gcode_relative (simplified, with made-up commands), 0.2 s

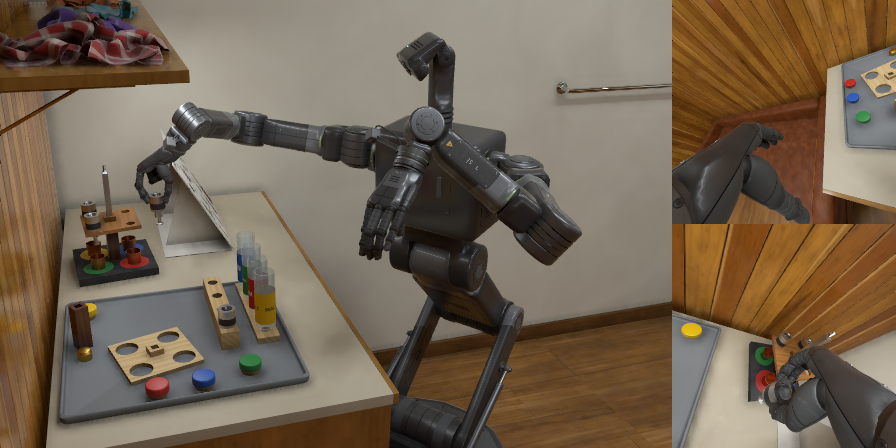R 449 -551 1047, -3 1 -100, 46 -89 -2, 29, tips 16 23 124, 24 66 125, 5 67 125, -10 43 56, -22 42 51. L 499 148 1135, 0 0 -100, -100 0 0, 96, tips 15 12 123, 21 -106 124, 4 -106 125, -13 -107 122, -28 -104 102. Base. Camera 1539 786 1665, -75 -54 -38, -59 81 1

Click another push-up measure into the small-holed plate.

T1 G91 G1 X-11.8 Y-46.2 Z9.0 A0.0 B0.2 C-8.4 S13.9
